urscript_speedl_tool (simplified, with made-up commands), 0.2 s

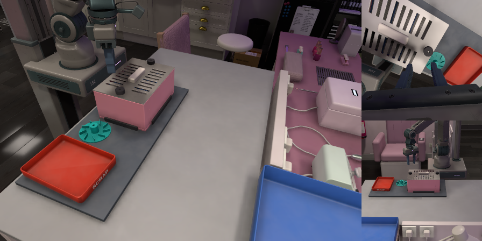R -181 326 608, 0 100 0, 19 0 -98, 38. Base. Camera 1399, 3 65 76, 100 -5 0

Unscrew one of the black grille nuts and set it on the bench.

speedl(in_tool([0.033, 0.046, 0.025, 0.03, -0.02, 1.76]), a=5)
rq_move(167)
set_base([0.000, 0.000, 0.00])
